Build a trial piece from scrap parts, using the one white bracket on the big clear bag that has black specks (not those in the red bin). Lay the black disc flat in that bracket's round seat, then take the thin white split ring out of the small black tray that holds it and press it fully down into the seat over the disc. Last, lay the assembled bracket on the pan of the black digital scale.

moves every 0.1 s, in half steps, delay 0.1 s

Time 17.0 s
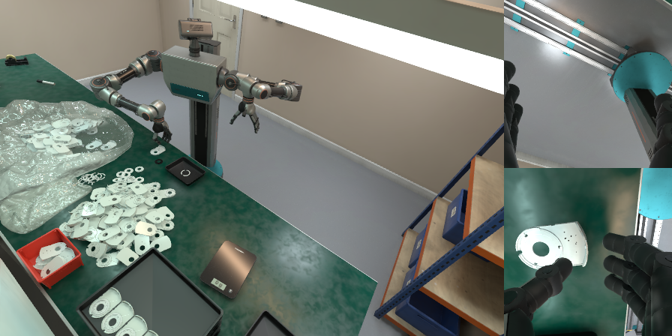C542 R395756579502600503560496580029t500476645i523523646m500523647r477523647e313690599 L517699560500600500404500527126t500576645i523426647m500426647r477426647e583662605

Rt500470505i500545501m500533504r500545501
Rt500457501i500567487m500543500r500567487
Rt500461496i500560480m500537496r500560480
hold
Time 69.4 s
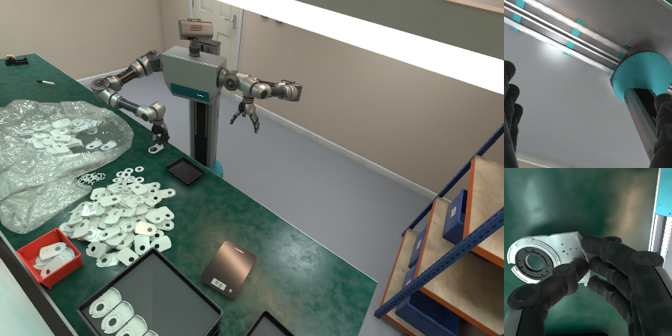C542 R392754574500600500562500578000t500492644i523503645m500508647r477505645e313690599 L517699560500600500404500527126t500576645i523426647m500426647r477426647e583662605

R462430439t500511495
R453446426
R449464416
R445480412
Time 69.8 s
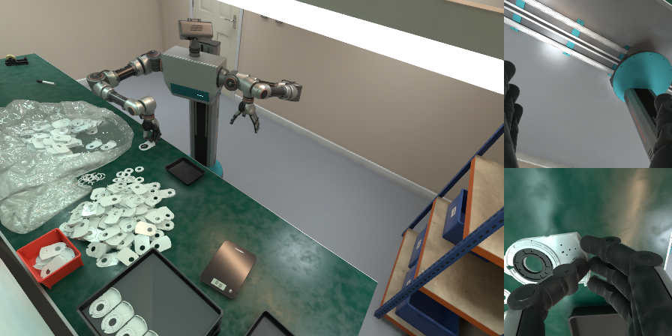C542 R382742559500600500562500578000t500492644i523502645m500508647r477505645e310683600 L517699560500600500404500527126t500576645i523426647m500426647r477426647e583662605

R445490410
R445494410
R445494410
R446494413
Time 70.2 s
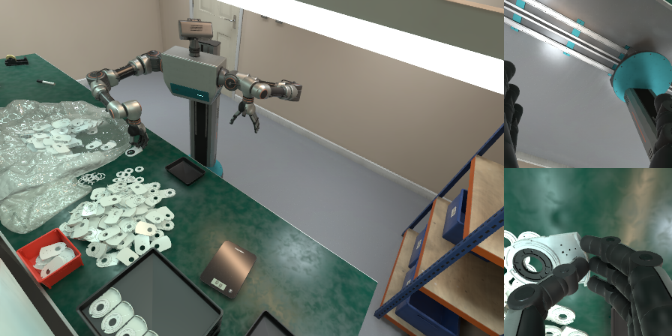C542 R370740539501600501562499578000t500492644i523502645m500508647r477505645e312681598 L517699560500600500404500527126t500576645i523426647m500426647r477426647e583662605

R449494416
R455494425
R462496438
R477498462
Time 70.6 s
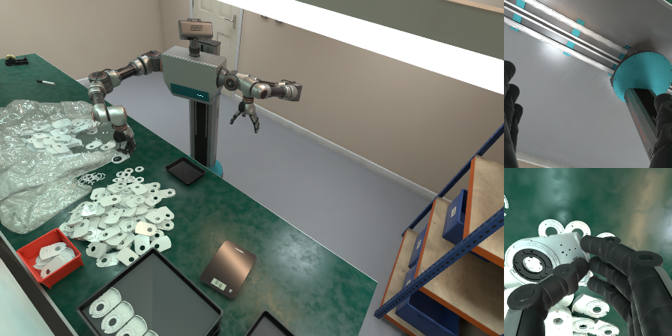C542 R360739523501600501562499578000t500492644i523502645m500508647r477505645e317680594 L517699560500600500404500527126t500576645i523426647m500426647r477426647e583662605

hold
hold
hold
hold
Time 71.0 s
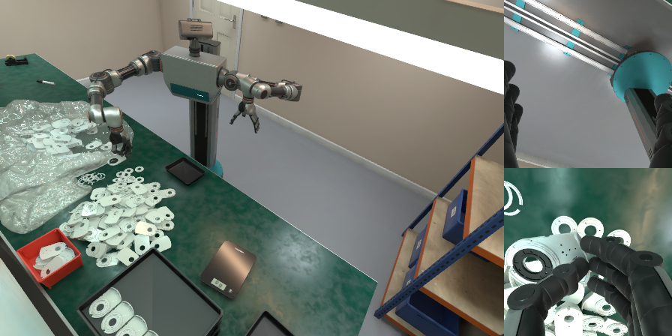C542 R359739521500600500562500578000t500492644i523502645m500508647r477505645e318679593 L517699560500600500404500527126t500576645i523426647m500426647r477426647e583662605

Rm500490496r500496499 B501503500
B503508500
B506513500
B508519500
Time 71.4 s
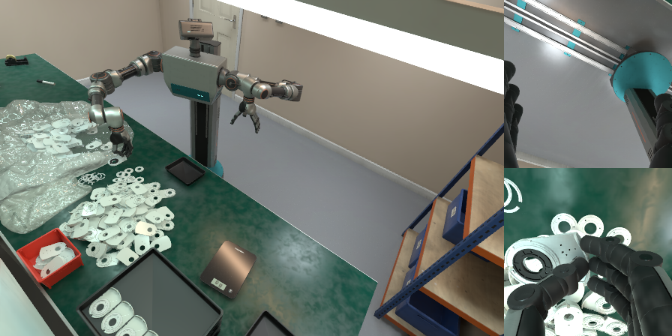C542 R362739519500600500562500578000t500492644i523502645m500507647r477505646e320679591 L519698558500600500404500527126t500576645i523426647m500426647r477426647e585662603

R501502497 B510525500
B512530500
B514534500
B516538500
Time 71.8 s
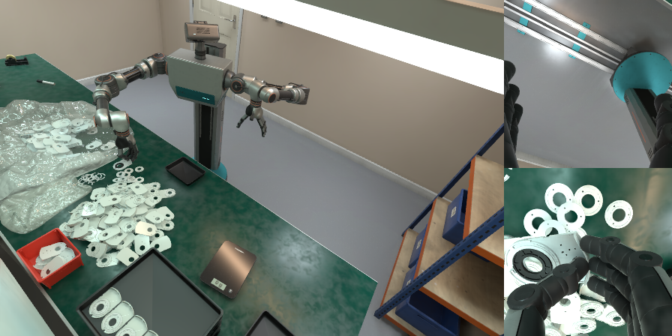C542 R372739511500600500562500578000t500492644i523502645m500507647r477505646e331679583 L530698550500600500404500527126t500576645i523426647m500426647r477426647e596662595

B518543500
B520548500
B521552500
B522555500
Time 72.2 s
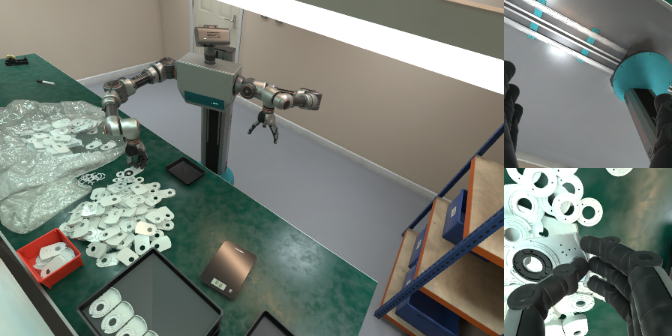C542 R390739497500600500562500578000t500492644i523502645m500507647r477505646e349679570 L547699536500600500404500527126t500576645i523426647m500426647r477426647e613662582

B524558500
B525560500
B525563500
B526565500
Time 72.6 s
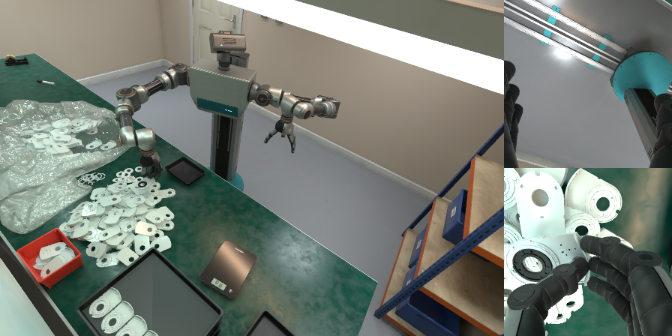C542 R412739480500600500562500578000t500492644i523502645m500507647r477505646e371679552 L570699519500600500404500527126t500576645i523426647m500426647r477426647e636662564

B528566500
Ri500497499 B528567500
B528568500
B528568500
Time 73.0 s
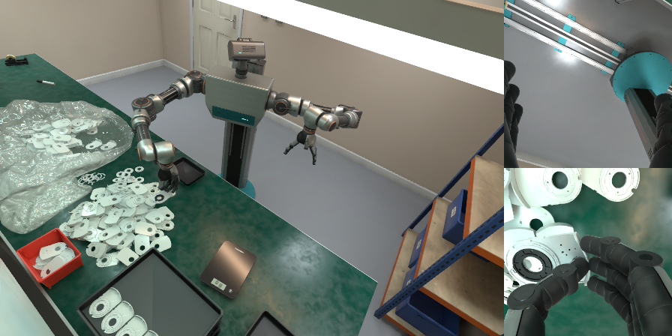C542 R438739460500600500562500578000t500492644i523502646m500507647r477505646e396679533 L595699499500600500404500527126t500576645i523426647m500426647r477426647e661662545

B527568500
B527567500
B527565500
B526563500
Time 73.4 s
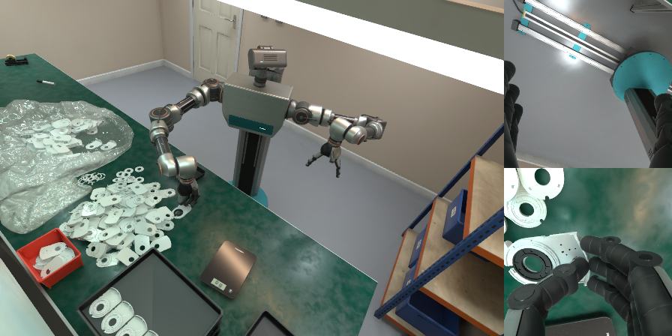C542 R463739441500600500562500578000t500492644i523502646m500507647r477505646e421679514 L620699480500600500404500527126t500576645i523426647m500426647r477426647e686662526

B525561500
B525559500
B523556500
B521553500
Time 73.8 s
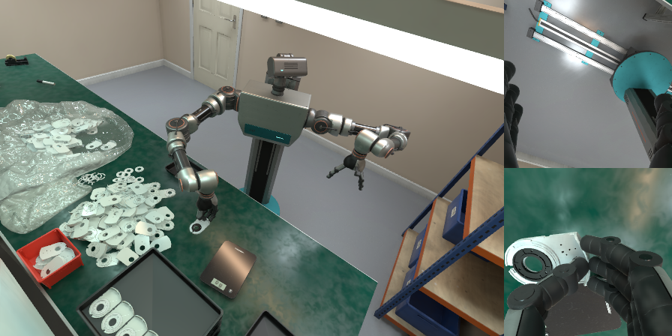C542 R485739424500600500562500578000t500492644i523502646m500507647r477505646e444679496 L643699462500600500404500527126t500576645i523426647m500426647r477426647e708662508

B520549500
B519545499
B517541499
B515536500
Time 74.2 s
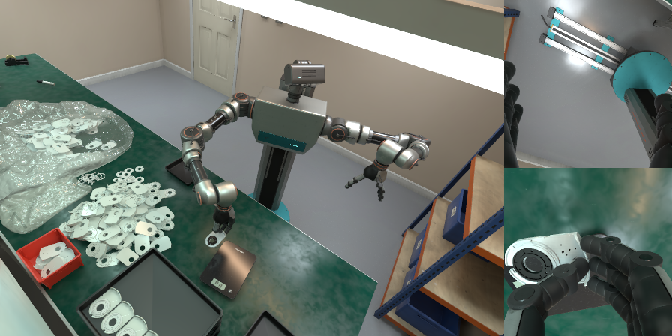C542 R502739411500600500563500578000t500492644i523502646m500507647r477505646e461679483 L660699449500600500404500527126t500576645i523426647m500426647r477426647e725662495

B513531501
B510526500
B508521500
B507515500
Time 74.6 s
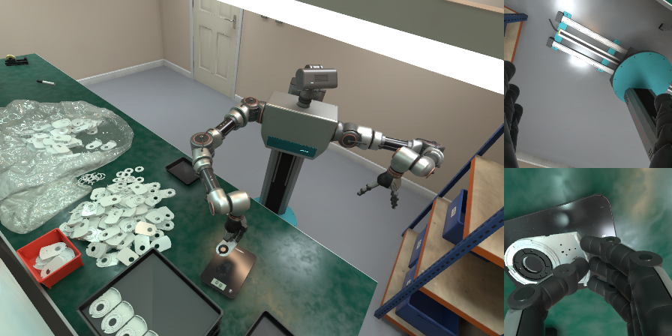C542 R512739403500600500562500578000t500492644i523502646m500507647r477505646e471679475 L670699441500600500404500527126t500576645i523426647m500426647r477426647e736662487

B505510500
hold
hold
hold
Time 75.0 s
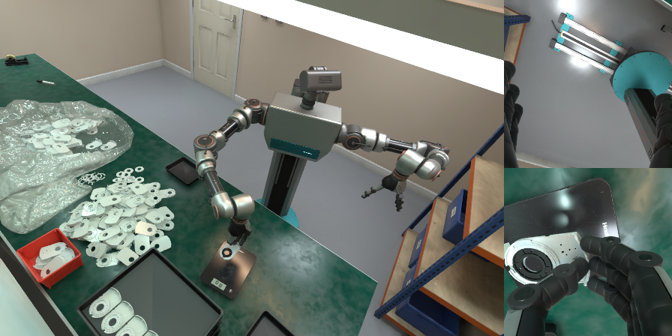C542 R514739401500600500562500578000t500492644i523502646m500507647r477505646e473679474 L672699440500600500404500527126t500576645i523426647m500426647r477426647e738662485

hold
hold
hold
hold
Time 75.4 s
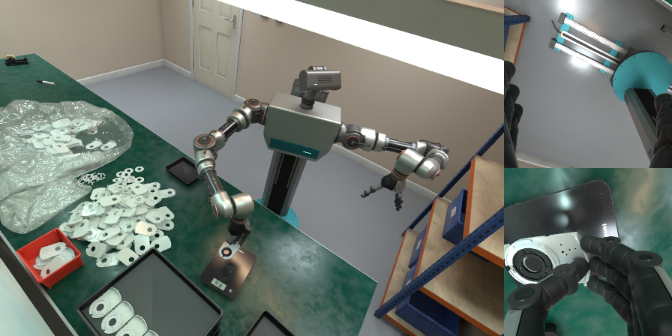C542 R514739401500600500562500578000t500492644i523502646m500507647r477505646e473679474 L672699440500600500404500527126t500576645i523426647m500426647r477426647e738662485

hold
hold
hold
R510520492
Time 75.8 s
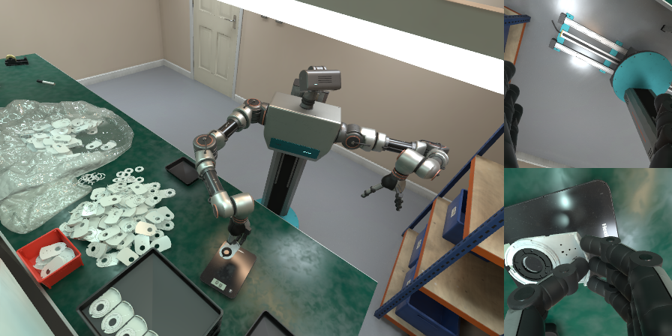C542 R514739401500600500562500578000t500492644i523502646m500507647r477505646e473679474 L672699440500600500404500527126t500576645i523426647m500426647r477426647e738662485

R518542487502500499500
R522554483504500499500m500489495r500497499
R522558483
R517554487501500497500
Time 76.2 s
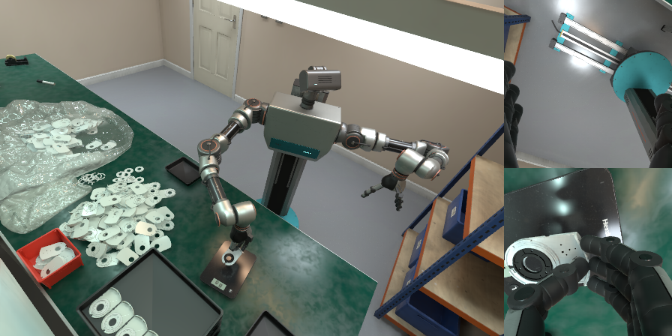C542 R518750398501600502563498578000t500492644i523502646m500507647r477505646e480685470 L672699440500600500404500527126t500576645i523426647m500426647r477426647e738662485

R509550495
R503542497
R502536499502500499500
R500528500
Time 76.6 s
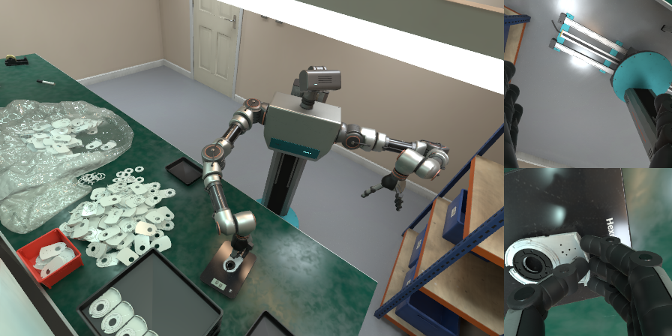C542 R520759397502600503563496578000t500492644i523502646m500507647r477505646e483690470 L672699440500600500404500527126t500576645i523426647m500426647r477426647e738662485

R500522500
hold
hold
hold
